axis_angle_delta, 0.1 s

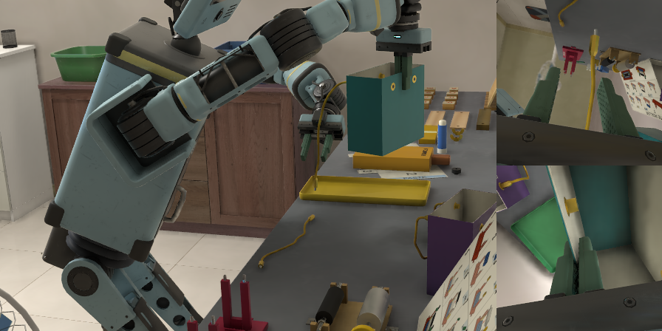R 592 -50 377, 1 0 -100, -79 61 0, 3. L 392 87 179, -23 -82 -52, 96 -27 1, 40. Base. Camera 388 -1720 714, -8 95 -29, 100 7 -5

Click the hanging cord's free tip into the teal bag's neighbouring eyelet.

right position: 0.0 0.0 0.0; rotation: 0.40 0.91 -0.12 0.2; gripper: 0.0
left position: 0.2 0.0 -2.6; rotation: -0.31 0.50 0.81 9.4
